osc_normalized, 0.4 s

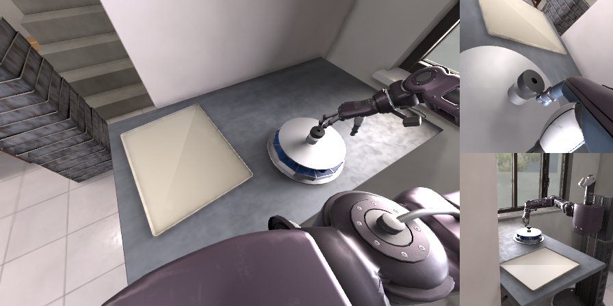R 315 -480 120, 0 0 -100, 62 78 0, 81, tips 13 -11 103, 17 87 105, 5 90 105, -8 34 55, -18 33 50. Base. Head -20 57. Camera 117 -28 510, 51 -18 -84, -34 -94 0

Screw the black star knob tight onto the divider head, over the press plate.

[-0.222, 0.110, 0.004, 0.000, 0.000, 0.000, -1.00, 0.000, 0.000, 0.000, 0.006, 0.012, -0.006, 0.000, 0.000, 0.000, 0.000, 0.000, 0.000, 0.000, 0.000, 0.000, 0.000, -0.002, -0.002, 0.000, 0.000]
